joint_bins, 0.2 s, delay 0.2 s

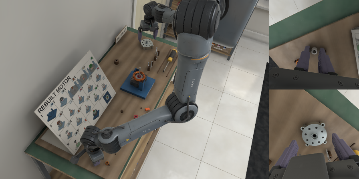R joints -6 -2 13 92 7 -85 26, 378 -331 80, 0 0 -100, -71 -70 0, 91. L joints -11 3 44 83 -36 -73 -130, 257 491 32, 0 0 -100, 84 -54 0, 25. Torso joints 650. Base. Camera -37 849 1087, 23 -59 -78, -90 -44 6

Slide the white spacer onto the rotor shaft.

128 128 128 128 128 128 128 246 128 128 128 127 128 128 128 24 128 128 128 128
